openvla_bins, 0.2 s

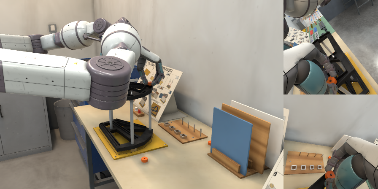R 35 -59 1107, 1 95 31, 99 3 -11, 14, tips 21 42 152, 34 76 154, 9 77 153. L -158 -89 1211, 2 95 30, -42 -27 87, 14, tips 23 -41 153, 34 -76 154, 9 -75 154. Base. Camera 547, -1 -95 -30

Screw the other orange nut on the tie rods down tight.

128 127 128 128 165 139 0 125 115 132 129 136 130 128 134 130 128 128 128 128 165 139 0 129 138 131 129 123 130 128 122 130 128 128 128
